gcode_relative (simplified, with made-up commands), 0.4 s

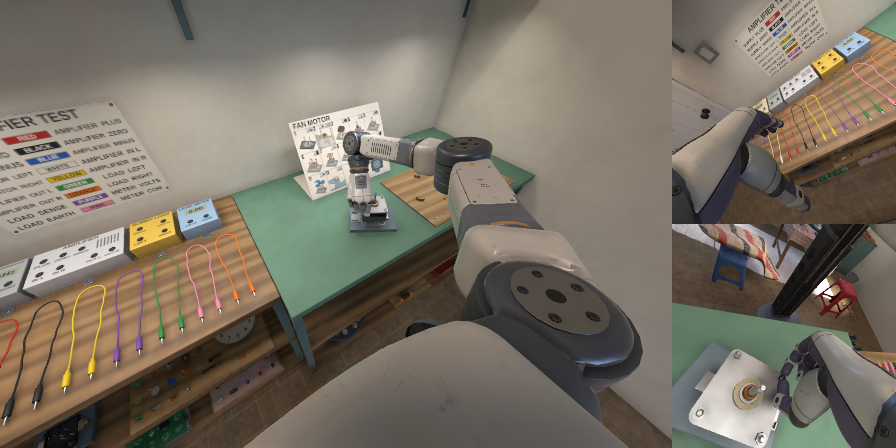R 506 -454 82, 2 -10 -99, -81 58 -7, 0, tips 16 35 107, 19 55 109, 7 45 65, -10 43 57, -22 41 52. L 380 401 386, 0 0 -100, -100 0 0, 96, tips 15 12 123, 21 -106 124, 4 -106 125, -13 -107 122, -28 -104 102. Base. Camera 114 -47 612, 55 -40 -73, -59 -81 0

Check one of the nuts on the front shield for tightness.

T1 G91 G1 X0.4 Y-0.2 Z0.1 A0.1 B-0.5 C-3.4 S0.0
T1 M100 (thumb) 0.4 1.0 -1.0
T1 M100 (index) 0.5 -1.0 -1.0
T1 M100 (ring) 0.2 0.6 -1.1
